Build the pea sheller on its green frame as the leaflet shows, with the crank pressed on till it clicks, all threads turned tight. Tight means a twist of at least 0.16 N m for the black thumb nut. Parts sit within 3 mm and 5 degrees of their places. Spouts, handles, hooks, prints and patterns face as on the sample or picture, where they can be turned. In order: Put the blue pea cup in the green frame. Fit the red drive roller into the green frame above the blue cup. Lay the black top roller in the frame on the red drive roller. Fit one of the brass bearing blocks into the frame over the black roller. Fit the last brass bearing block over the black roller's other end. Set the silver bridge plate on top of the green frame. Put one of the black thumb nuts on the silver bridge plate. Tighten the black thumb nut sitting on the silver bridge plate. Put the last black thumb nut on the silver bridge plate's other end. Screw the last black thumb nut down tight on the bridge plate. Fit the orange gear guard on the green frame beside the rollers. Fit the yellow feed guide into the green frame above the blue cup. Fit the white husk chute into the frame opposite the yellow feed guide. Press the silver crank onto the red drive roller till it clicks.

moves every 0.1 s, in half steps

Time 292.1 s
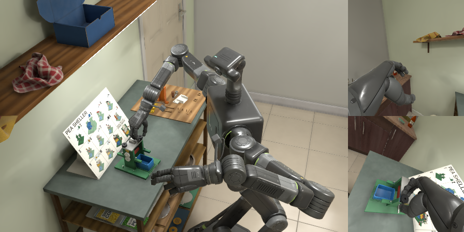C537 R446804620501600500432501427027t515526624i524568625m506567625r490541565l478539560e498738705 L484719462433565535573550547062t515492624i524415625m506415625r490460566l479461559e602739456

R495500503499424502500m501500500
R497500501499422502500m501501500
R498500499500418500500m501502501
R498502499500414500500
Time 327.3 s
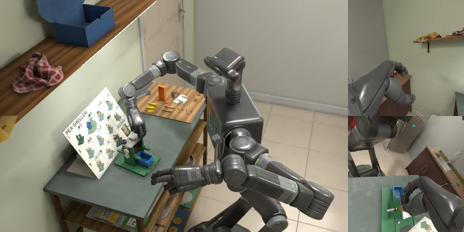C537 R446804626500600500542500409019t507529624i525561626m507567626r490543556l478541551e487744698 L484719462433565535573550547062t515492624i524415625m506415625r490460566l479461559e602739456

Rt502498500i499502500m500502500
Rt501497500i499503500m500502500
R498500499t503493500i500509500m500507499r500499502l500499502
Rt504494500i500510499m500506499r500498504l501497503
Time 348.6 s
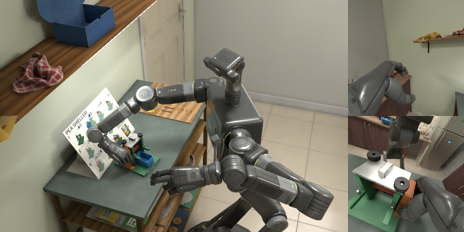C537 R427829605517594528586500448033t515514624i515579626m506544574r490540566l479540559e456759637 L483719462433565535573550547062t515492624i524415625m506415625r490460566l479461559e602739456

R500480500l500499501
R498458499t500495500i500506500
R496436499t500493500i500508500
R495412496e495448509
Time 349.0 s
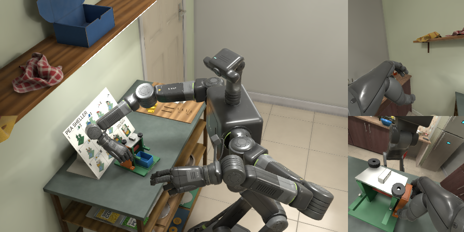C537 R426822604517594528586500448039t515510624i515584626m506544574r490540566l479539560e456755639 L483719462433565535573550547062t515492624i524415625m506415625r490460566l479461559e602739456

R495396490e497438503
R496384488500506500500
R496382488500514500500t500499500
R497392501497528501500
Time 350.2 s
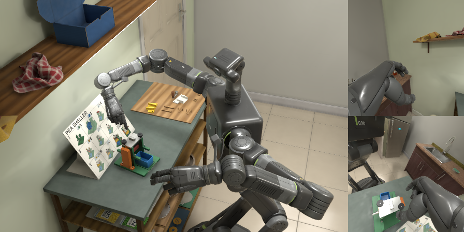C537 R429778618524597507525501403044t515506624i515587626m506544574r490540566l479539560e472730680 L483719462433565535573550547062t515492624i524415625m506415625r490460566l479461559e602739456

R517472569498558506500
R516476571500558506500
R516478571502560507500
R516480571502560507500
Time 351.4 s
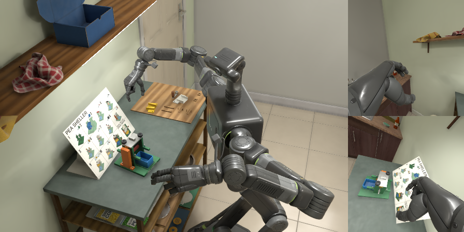C537 R440771661506599492418500443044t515506624i515587626m506544574r490540566l479539560e521746714 L484719462433565535573550547062t515492624i524415625m506415625r490460566l479461559e602739456

R514508578508558503500e551550505
R514512578506558502500
R512514576508558503500
R512518576508558501500
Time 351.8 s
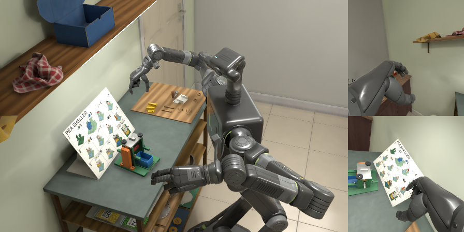C537 R443772675501600494403500474044t515506624i515587626m506544574r490540566l479539560e531755715 L484719462433565535573550547062t515492624i524415625m506415625r490460566l479461559e602739456

R512518572509558499500
R510522571509560499500
R509526568509558499500
R507528566507558498500e515512499
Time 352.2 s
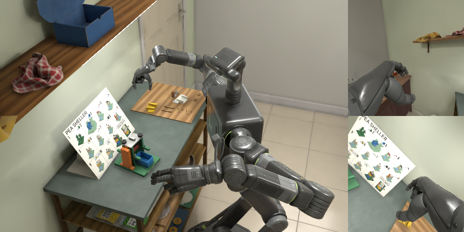C537 R446777691500600499402500519044t515506624i515587626m506544574r490540566l479539560e537759715 L484719462433565535573550547062t515492624i524415625m506415625r490460566l479461559e602739456

R506530563507558498500e509508499
R506534563508560496500e500500500
R504536563508558496500e496492501
R503538560508558496500e491490501
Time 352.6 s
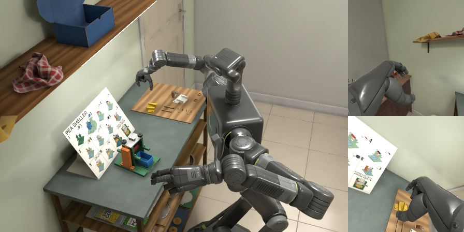C537 R448784704503600503417500556044t515506624i515587626m506544574r490540566l479539560e537759715 L484719462433565535573550547062t515492624i524415625m506415625r490460566l479461559e601739456

R501538559508558496500e485486501
R502540558506558496500e478482501
R502542556504560493500e472480501
R502544551504558493500
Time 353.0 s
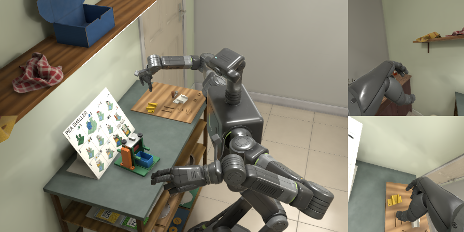C537 R449792716508600505446500584044t515506624i515587626m506544574r490540566l479539560e534756715 L484719462433565535573550547062t515492624i524415625m506415625r490460566l479461559e601739456

R500542551504558493500
R500546549504558493500
R500546544504558495500
R499548542502558494500
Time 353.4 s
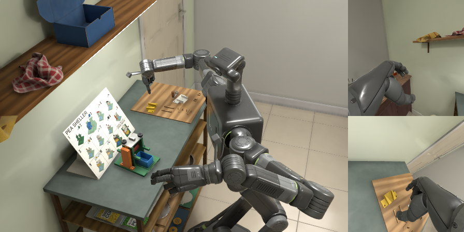C537 R450801726513599503482500598044t515506624i515587626m506544574r490540566l479539560e525750715 L484719462433565535573550547062t515492624i524415625m506415625r490460566l479461559e601739456

R497552539502560494500
R495564540500554494500
R493580540499540496500
R495586534501524498500e451504483 Le498500499
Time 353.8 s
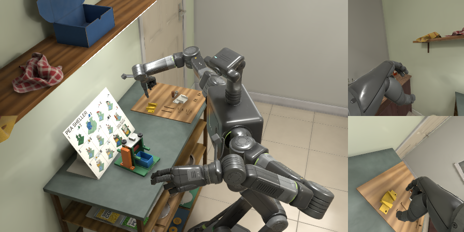C537 R450811733517598498515499599044t515506624i515587626m506544574r490540566l479539560e512745712 L484719462433565535573550547062t515492624i524415625m506415625r490460566l479461559e602739456

R496576524501510498500e467514487
R499560515e480514491
R498538506e485508493
R500522500e495506496
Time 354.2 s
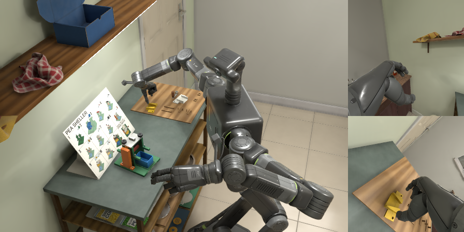C537 R449826737518598496523499597044t515506624i515587626m506544574r490540566l479539560e507747710 L484719462433565535573550547062t515492624i524415625m506415625r490460566l479461559e601739456

hold
R498502499
hold
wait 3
R497498497
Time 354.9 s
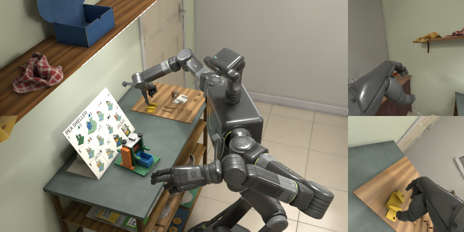C537 R449828737518598497522499597044t515506624i515587626m506544574r490540566l479539560e507748710 L484719462433565535573550547062t515492624i524415625m506415625r490460566l479461559e602739456

R495498496
hold
hold
hold
R496510499
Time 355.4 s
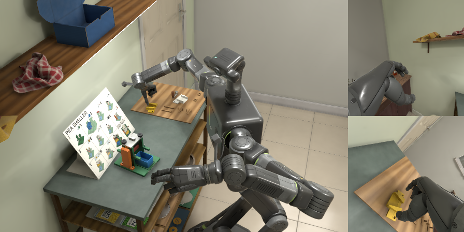C537 R449828737518598497522499597044t515506624i515587626m506544574r490540566l479539560e506748710 L484719462433565535573550547062t515492624i524415625m506415625r490460566l479461559e602739456

R494522498499500502500
R496534499
R496536499
R499534497
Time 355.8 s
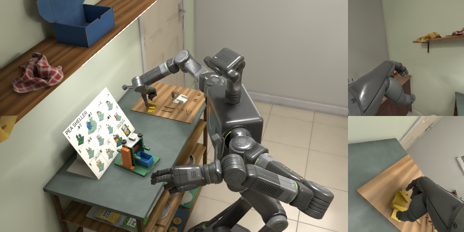C537 R448834737517598496522500597044t515506624i515587626m506544574r490540566l479539560e504749709 L484719462433565535573550547062t515492624i524415625m506415625r490460566l479461559e602739456

R499528497t500502500i500498500
R501522498t500503500i500497500l500500499
R500516500t500508500i500492500m500500498r500501498l500501498
Rt500501500i500499500m500500501r500501500l501500500
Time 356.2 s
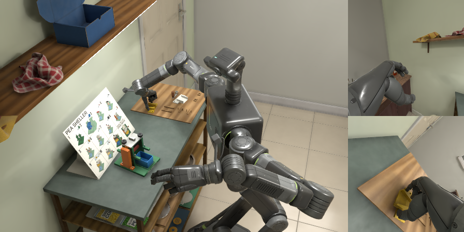C537 R449838737517598496522500597039t515510624i515583626m506544573r490540565l478539559e502750708 L484719462433565535573550547062t515492624i524415625m506415625r490460566l479461559e602739456

R498502499i500502500m500500501r500500501
Rl500500501
Rt500504500i500496500
Ri500496500
Ri500496500
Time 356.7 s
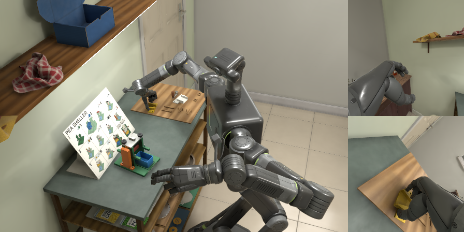C537 R449839737517598496522500597036t515512624i515581626m506544574r490540566l478539560e502750708 L484719462433565535573550547062t515492624i524415625m506415625r490460566l479461559e602739456

Rt500504500i500495500
Ri500495500
Rt500504500i500495500
Rt500502500i500497500
Rt501508499i501492499m500500498r500500498l501500499
Rt502513498i502487498m500500497r500500497l501500497
Rt502514498i502486498m500500497r500500497
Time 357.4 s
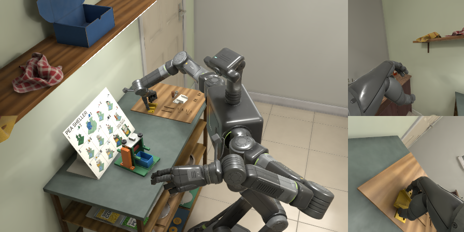C537 R449839737517598496522500597031t515515624i515577625m506544573r490540565l479539558e502750708 L484719462433565535573550547062t515492624i524415625m506415625r490460566l479461559e602739456

Rt501516498i501484498m500500497r500500497l501500497
Ri501484497m500500497r500500497
Rm500500497r500500497l500500498
Rm500500497r500500497l500500498
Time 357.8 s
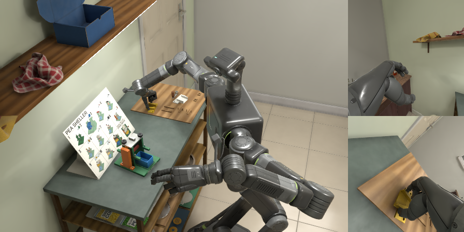C537 R449839737517598496522500597030t515515624i515577625m506544569r490540561l479539556e502750708 L484719462433565535573550547062t515492624i524415625m506415625r490460566l479461559e602739456

hold
R498498499m500500497r500501497l500501498
R498488499
R499472497i502485498m500500497l500501498
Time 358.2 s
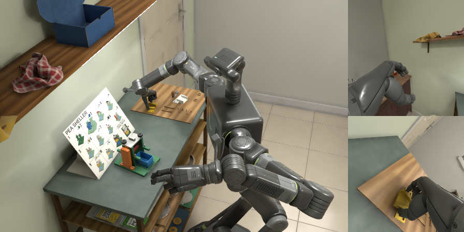C537 R449838737517598496522500597030t515515624i515576625m506544565r491541558l479540553e502750708 L484719462433565535573550547062t515492624i524415625m506415625r490460566l479461559e602739456

R498448493
R499426485500498500500m500501498r499501499l500501499
R500410468500490500500
R501402454500478500500
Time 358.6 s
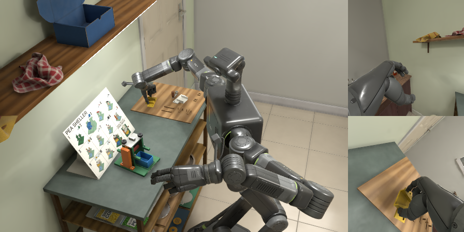C537 R449823733517599497518500598031t515515624i515577626m506545563r490541557l478541551e509748710 L484719462433565535573550547062t515492624i524415625m506415625r490460566l479461559e602739456

R503410446500462500500r500502499
R503424448501450498500
R503436448501444498500
R501440446500442500500
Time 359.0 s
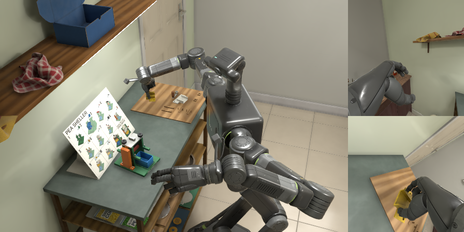C537 R450808723517598503485499599031t515515624i515577626m506545563r490543556l478541551e520748714 L484719462433565535573550547062t515492624i524415625m506415625r490460566l479461559e602739456

R504442444500442500500
R503442440498442499500
R505444436498442499500
R503444434498440499500e537514502
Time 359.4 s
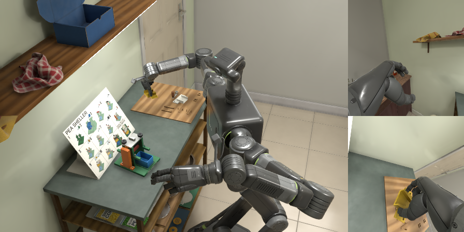C537 R451797711514599509448499585031t515515624i515577626m506545563r490543556l478541551e529749715 L484719462433565535573550547062t515492624i524415625m506415625r490460566l479461559e601739456

R504446432500442500500e533514503
R504448432500442500500e527514501
R505452428498444499500e523510501
R504454425498442499500e513512498
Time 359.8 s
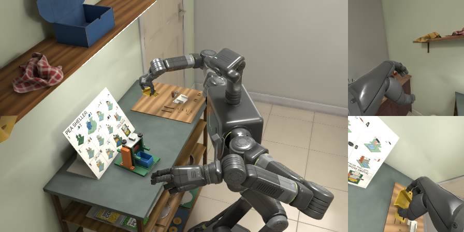C537 R452787698509599514419499558031t515515624i515577626m506545563r490543556l478541551e535752715 L484719462433565535573550547062t515492624i524415625m506415625r490460566l479461559e601739456

R504458425499442497500
R504460425500442500500
R505464423500442500500
R505466422498442499500
